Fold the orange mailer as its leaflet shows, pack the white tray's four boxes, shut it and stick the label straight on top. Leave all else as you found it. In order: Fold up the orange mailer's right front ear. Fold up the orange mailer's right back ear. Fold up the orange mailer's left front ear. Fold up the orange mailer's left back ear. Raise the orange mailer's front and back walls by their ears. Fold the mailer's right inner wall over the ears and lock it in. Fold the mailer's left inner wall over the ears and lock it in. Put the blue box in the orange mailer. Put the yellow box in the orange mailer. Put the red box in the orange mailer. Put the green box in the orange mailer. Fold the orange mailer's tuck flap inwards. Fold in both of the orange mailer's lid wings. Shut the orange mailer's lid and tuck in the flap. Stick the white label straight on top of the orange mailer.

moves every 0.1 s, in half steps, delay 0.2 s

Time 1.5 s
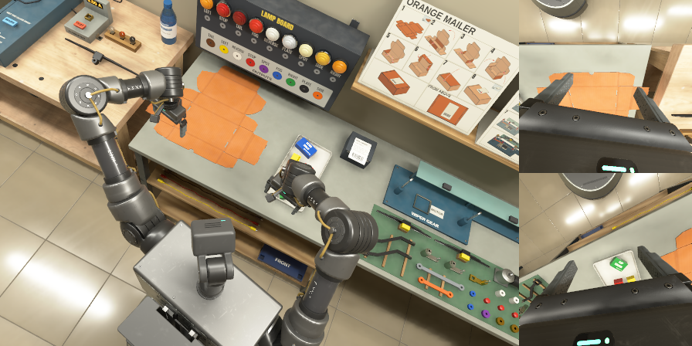C562 R576799374500600500421500561110e592699315 L475793436500600500421500561110e428709395

hold
R500496500 L500496500
R500486500e500486500 L500486500e500486500
R500472500e500472500 L500472500e500472500
R501458498e500458500 L501458498e500458500
R501448498e499452497 L499448497e501452498
R500444500e499450497 L501444498e501450496
R500448500e499452497 L500446500e502452497
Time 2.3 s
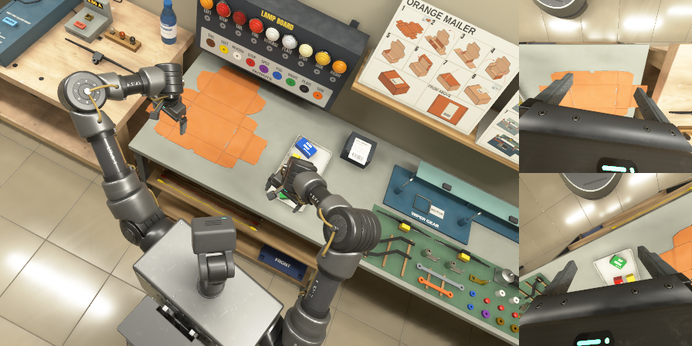C562 R576793374500600500421500561110e592692315 L475786436500600500421500561110e428702395

R500456500e500456500 L500456500e500456500
R500458500e500456500 L500458500e500456500
R500458500e500456500 L500458500e500456500
R501456498e500456500 L500456500e500456500
R501456498e500456500 L501456498e499456502
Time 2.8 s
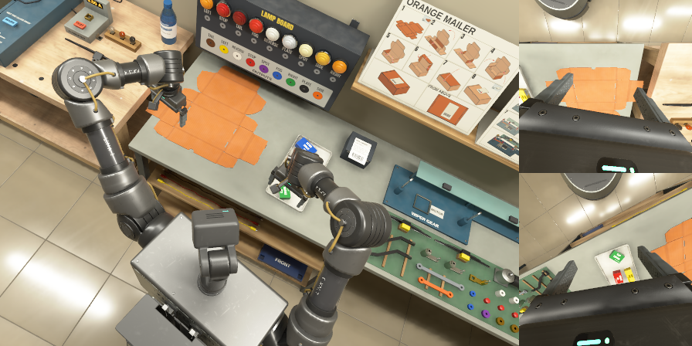C562 R576780374500600500421500561110e592680314 L475774436500600500421500561110e429690395

R500456500e500456500 L501456498e499456502
R500456500e500456500 L500456500e500456500
R500456500e500456500 L500456500e500456500
R500456500e500456500 L500456500e500456500
R500462500e501458503 L500460500e499458502
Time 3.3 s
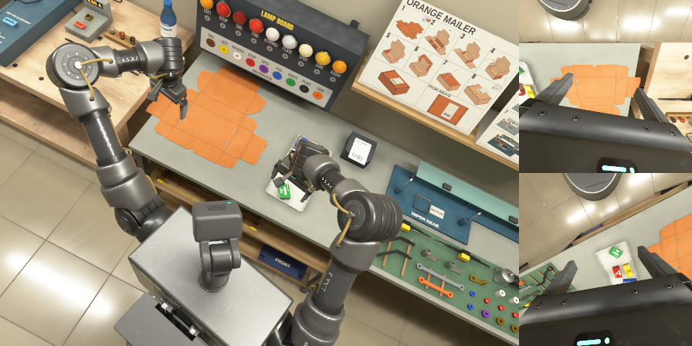C562 R576768374500600500421500561110e592669314 L475762436500600500421500561110e429679395

R501474498e503466507 L500474500e498468506
L501488498
R500498500 L500498500
hold
hold
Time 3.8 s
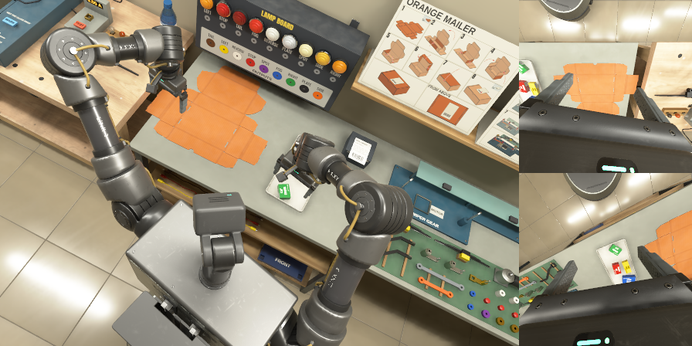C562 R576763374500600500421500561110e592663315 L475756436500600500421500561110e428673396

hold
hold
B500500504
B500500511
B500500519
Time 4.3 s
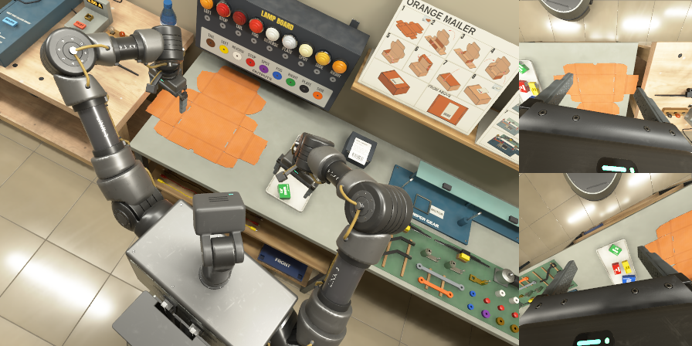C562 R576763374500600500421500561110e592663315 L475756436500600500421500561110e428673395

B500500527
R496498499 L497500498 B500500535
B500500542
B500500548
R500500500 L498498499 B500500555
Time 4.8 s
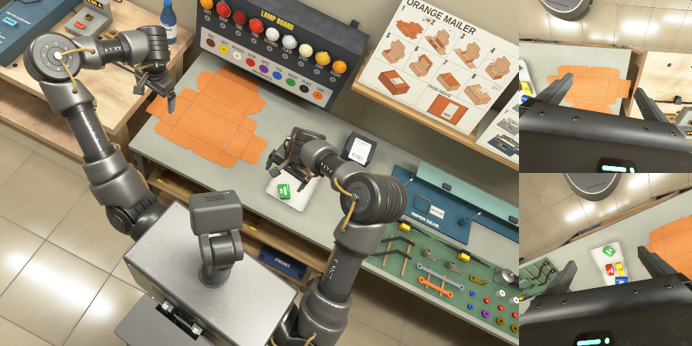C562 R565763381500600500415500552110e588663324 L458756431500600500415500552110e416673386

B500500560
B500500565
L498500499 B500500570
R498498499 B500500575
B500500580
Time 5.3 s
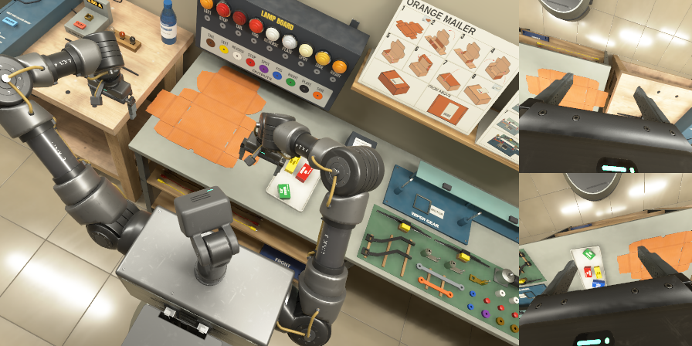C562 R544763390500600500406500534110e576663340 L429756418500600500406500534110e395673362

B500500582
L499498497 B500500583
L499498497 B500500586
B500500586
R500500500 B500500587
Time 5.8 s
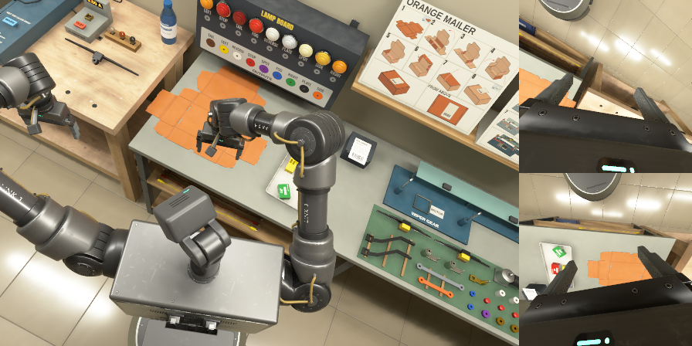C562 R511763395500600500400500505110e555663357 L392756388500600500400500505110e376673324

B500500587
B500500586
B500500582
B500500579
B500500576
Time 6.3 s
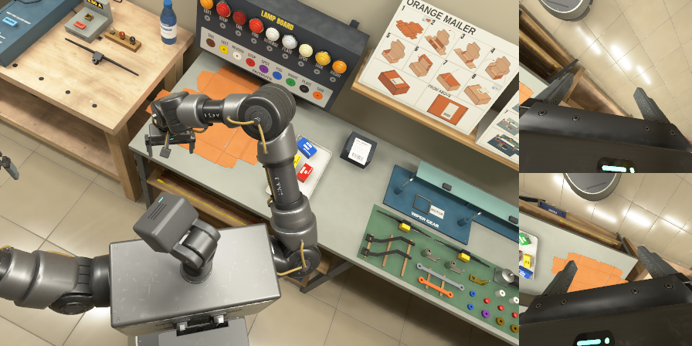C562 R475763390500600500403500474110e529663368 L365756346500600500403500474110e369673281

B500500571
L502500501 B500500567
B500500562
B500500557
L502498501 B500500550
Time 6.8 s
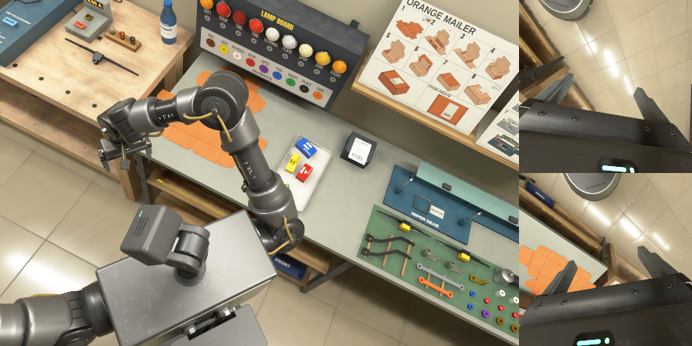C562 R445763375500600500415500448110e506663370 L352756303500600500415500448110e373673245

R504500501 B500500542
L502498504 B500500535
B500500527
B500500520
R501500503 L501500503 B500500513
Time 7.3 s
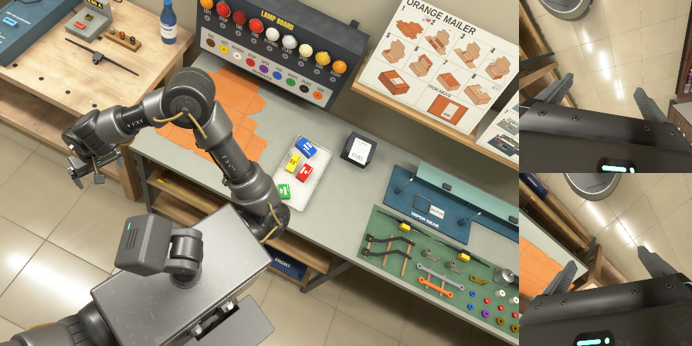C562 R433763365500600500423500436110e493663368 L351756281500600500423500436110e380673225

L501500503 B501500505
B508500501
B520500499
R498502506 B534500500
B546500500
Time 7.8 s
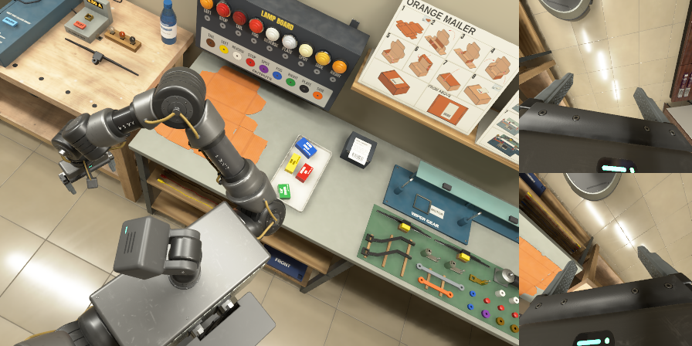C562 R430762364500600500425500434110e489663371 L350756277500600500425500434110e379673225

B555500500
B561500500
B563500500
B563500500
B559500500
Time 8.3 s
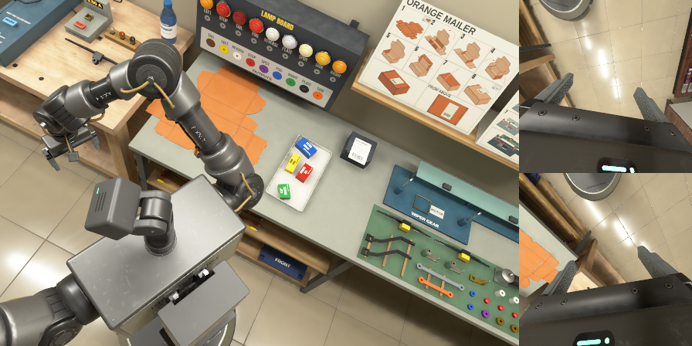C562 R411763385500600500425500434110e470663393 L331757298500600500425500434110e360673247

B553500500
B542500500
B530500500
B517500500
B505500498
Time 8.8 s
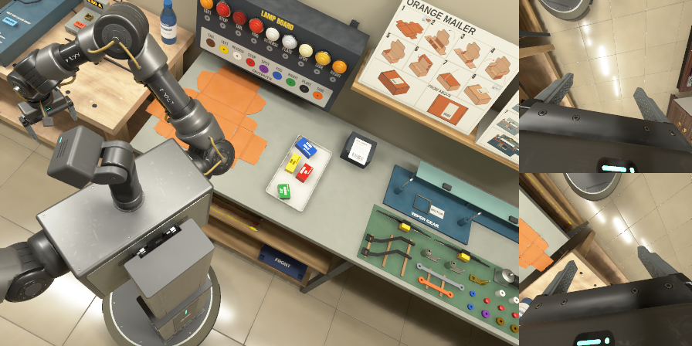C562 R393763407500600500425500434110e453663412 L313757319501600499425500434110e344673266

B499500492
B499500483
B500500473
L496502509 B500500464
R500502507 B500500455
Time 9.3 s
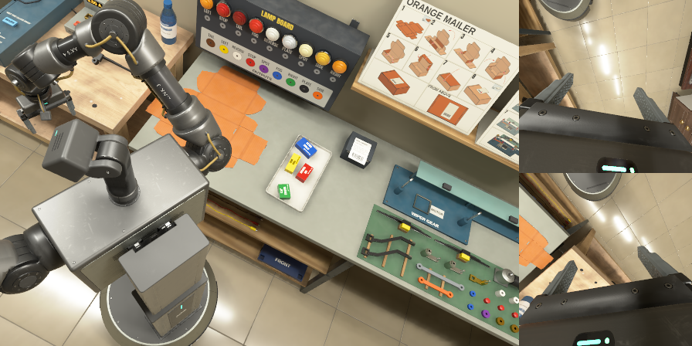C562 R395762409500600500423500436110e456663413 L312756324500600500423500436110e340673272

L502498504 B500500448
B500500441
B500500434
R502500501 B500500429
L499500504 B500500424
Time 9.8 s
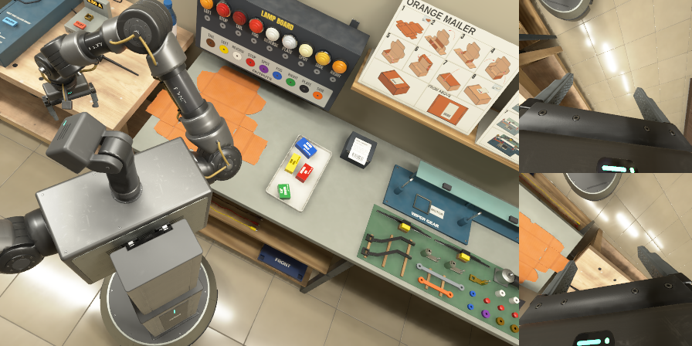C562 R412763422500600500412500452110e474663414 L315756354500600500413500451110e333673300

B500500420
L503498502 B500500417
B500500417
R504498498 B500500416
B500500415
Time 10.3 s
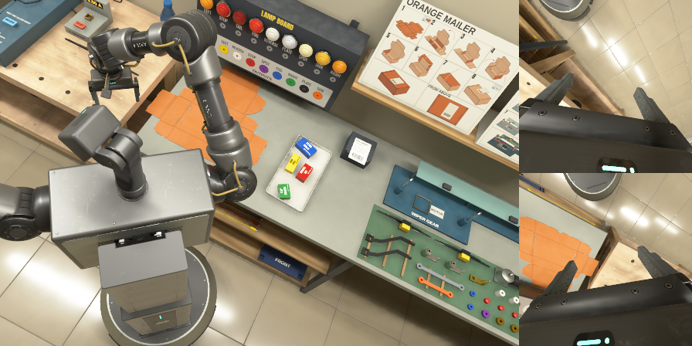C562 R442763436500600500402500478110e500663410 L329756398500600500402500478110e331673341

B500500417
R500500500 B500500420
B500500424
B500500428
L499500497 B500500433
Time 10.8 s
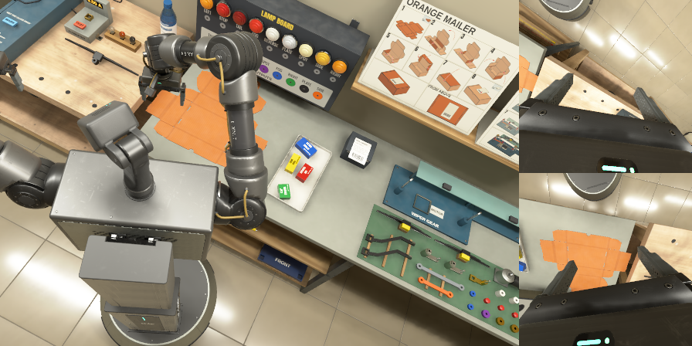C562 R476763439500600500400500509110e524663397 L358756437500600500400500508110e342673381

B500500440
B500500446
R498500499 L498500499 B500500454
B500500463
L497500498 B500500472
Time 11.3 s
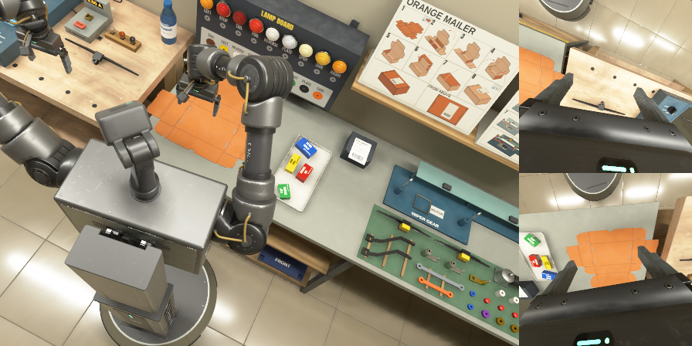C562 R502763435500600500405500531110e538663384 L386756459500600500405500531110e357673407

B500500481
R497498501 B500500490
L497500498
R497500501
hold
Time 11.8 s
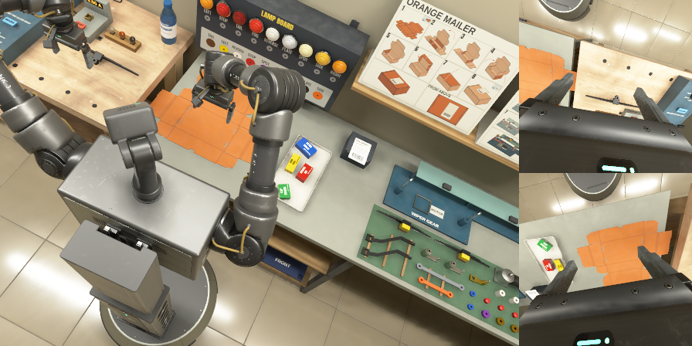C562 R510763432500600500408500538110e541663380 L396756465500600500408500538110e362673414

hold
hold
hold
L500498500
L499496502501500498500
L499492502503500495500
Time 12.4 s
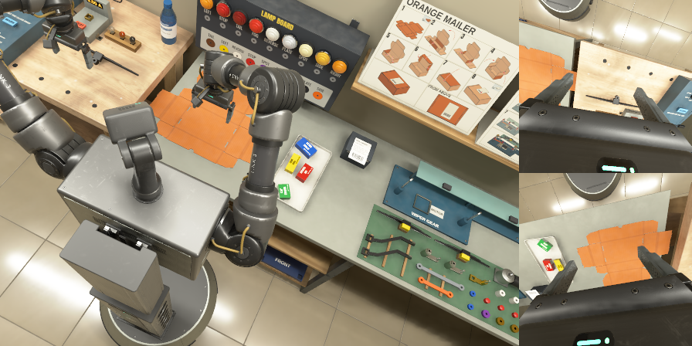C562 R510763432500600500408500538110e541663380 L396756465500600500407500538110e362673414

L498488503506500492500
L496486502507500490500
L495482504508500488500
L495478504509502487500
L496474507511502483500
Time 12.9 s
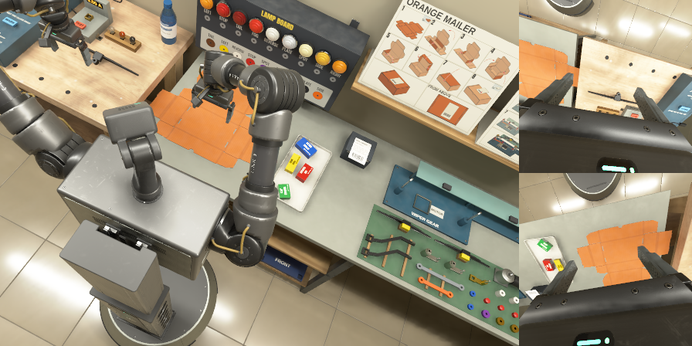C562 R510763432500600500408500538110e541663380 L395753466507600504408505538110e357675410

L496472507512502482500
L496468509515504481500
L497466508517504478500
L499464509518506476500
L502462508520508473500
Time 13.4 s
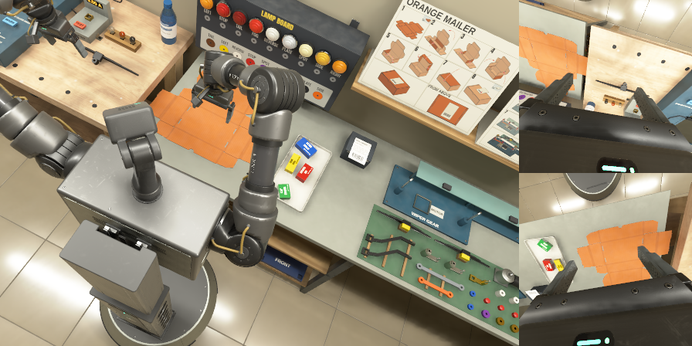C562 R510763432500600500408500538110e541663380 L394746468523596515410515542110e347681403

L503458509522510471500e451566477
L506458509522510471500e453574484
L509454511523512469500e460576488
L514450512525514469500
L519446510528516468500
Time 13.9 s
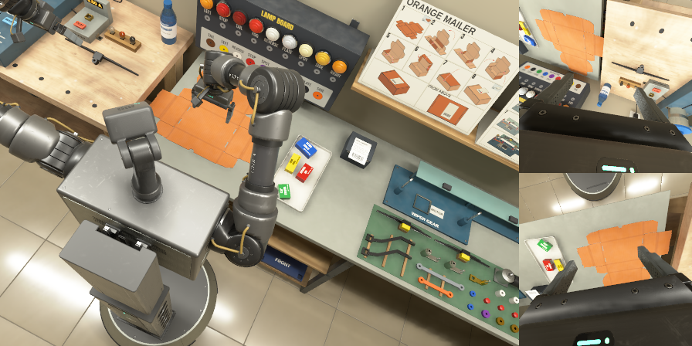C562 R510763432500600500408500538110e541663380 L395736470548583529420528553110e335698397

L525442509530518469500
L531442508531520468500
L537442510533524469500
L547452512534528470500
L566472520535534475500e523588563
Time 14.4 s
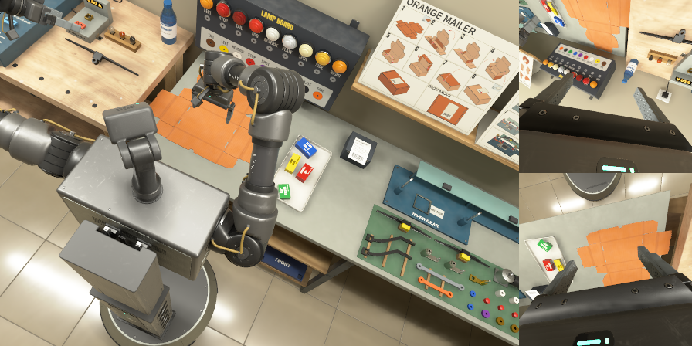C562 R510763432500600500408500538110e541663380 L402722473573557537439531573110e330719401

L599506532535540483500e539584583
L628544539534544492500e553572597
L649574536530546498500e565562601
L654594528527544506500e572550591
L656604514528544509500e577540587
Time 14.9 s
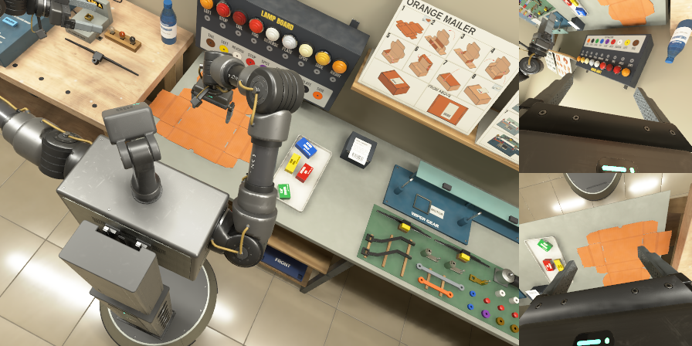C562 R510763432500600500408500538110e541663380 L431728480591538518476511596110e341739422

L655606502528544512500e586536583
L651612492530546513500e591526580
L646620486531548515500e597518574
L635624481533548519500e602508570
L625630477535550523500e611504564
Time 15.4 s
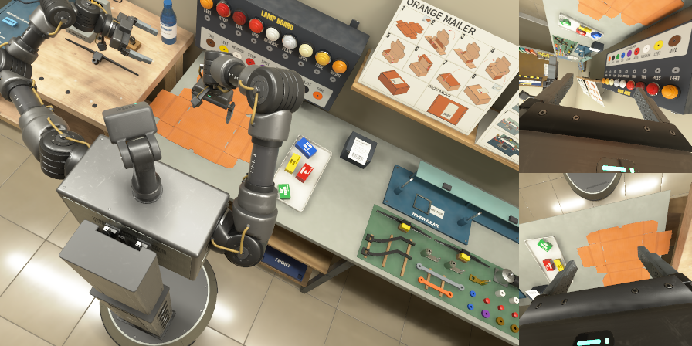C562 R510763432500600500408500538110e541663380 L469756480588546492517485597110e363747443

L610630472537550524500e611498557
L593628468538552525500e611494547
L578624465538554525500e607486537
L564616468541554525500e607478535
L548606474541554525500e604474528
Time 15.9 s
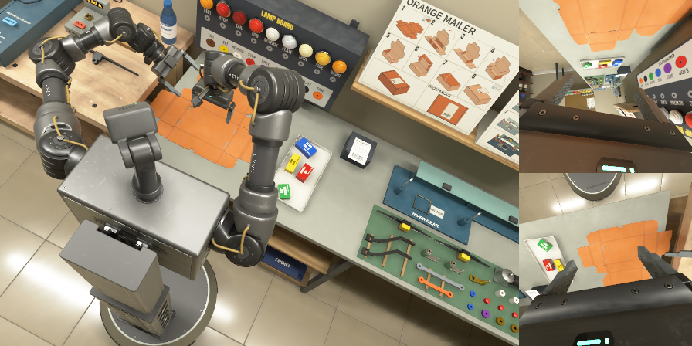C562 R510763432500600500408500538110e541663380 L492785473571566475558466574110e391746456

L533598479540556526500e604470521
L520588487538554525500e595470512
L508578496537552524500e587470507
L499566504536550526500e584468500
L492554512534548525500e578470501
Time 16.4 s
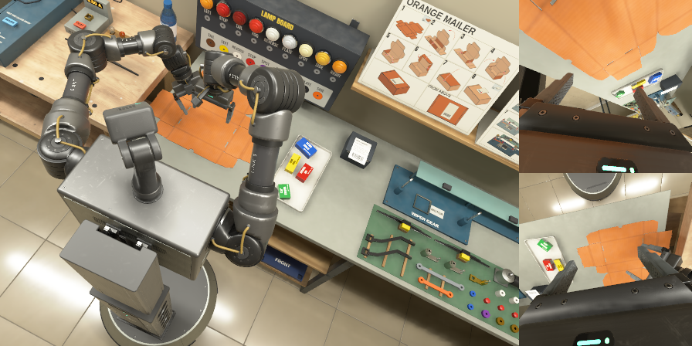C562 R510763432500600500408500538110e541663380 L500809469542587474590465526110e416739461

L488546518529544524500e573470495
L486534524526540522500
L485524526524538521500
L485518526523534520500
L485510526519528518500
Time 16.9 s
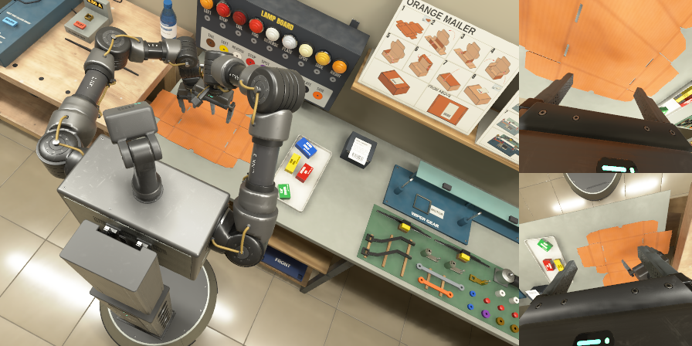C562 R510763432500600500408500538110e541663380 L497819473515598486597482483110e433732459

L486506524516524515500
L490502522514520512500
L492500519511516509500e523482494
L495500511507510507500
L496500507504506505500
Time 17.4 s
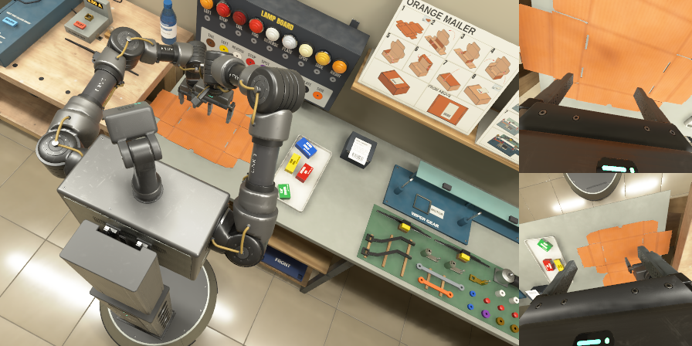C562 R510763432500600500408500538110e541663380 L494821480501600499592498461110e441728458

hold
hold
R500504500500506500470 L501500498501500498470
R509530501501538506500 L501504498
R517560504502574511500 L500510500500500500500
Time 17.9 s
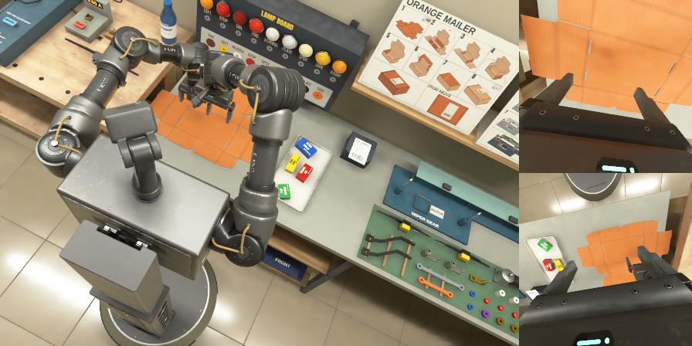C562 R510763432500600500408500539110e541663380 L494821480500600500591500459110e443727457

R526578505501598513500 L502514501
R527578506499602512500 L504516501
R526576505498600511500 L500514500
R521576504495602511500e553564533 L497514498
R519576503493600510500 L498512499
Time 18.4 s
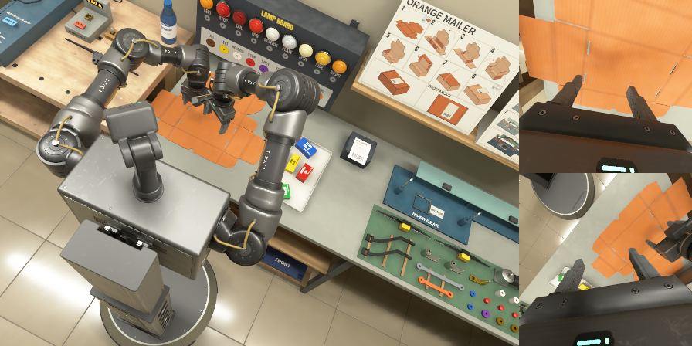C562 R516782434491600504469494595080e556676390 L494824480500600500591500459080e443729457

R522576503493600510500 L500514500
R526576505493602507500 L502512501
R528576504491602506500 L500514500
R524574504489602505500e528568523 L500512500
R524574504489600505500e526568519 L498514499
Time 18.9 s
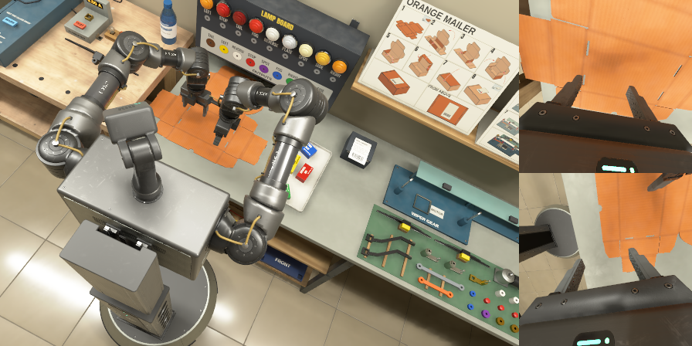C562 R522802435488599506554501584080e568693397 L494828480500600500591500459080e444732457

R524574504489600502500e521570519 L498514499
R527576503489600502500e519576518 L498514499
R527576503489600502500e516574515 L502512501
R527578503488602499500 L500514500
R528576502488602497500 L500514500
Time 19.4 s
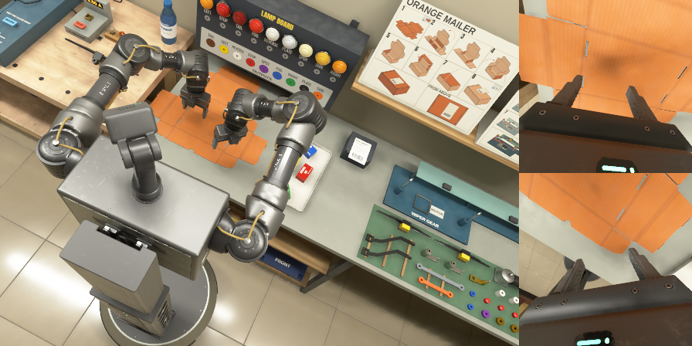C562 R528819435490599505597508522080e573711402 L494831480500600500591500459080e444734457

R523572501489594495500 L500512500
R517546499493562496500 L500508500
R507520500497526498500
hold
R498498499500500500500
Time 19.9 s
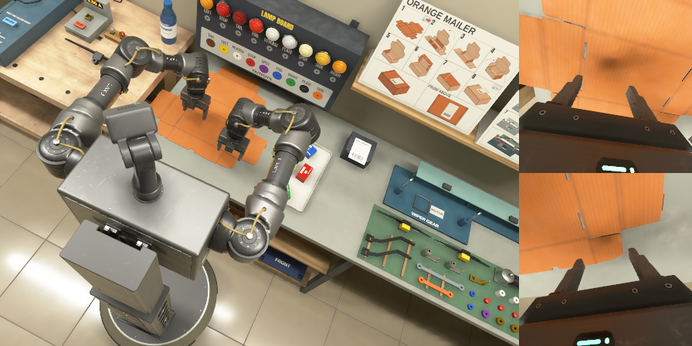C562 R533833436495600502591505459080e574726404 L494834480500600500591500459080e445736457

R498498499
hold
R500520500 L503520499
R499554502 L503556499
R499572502 L503572499
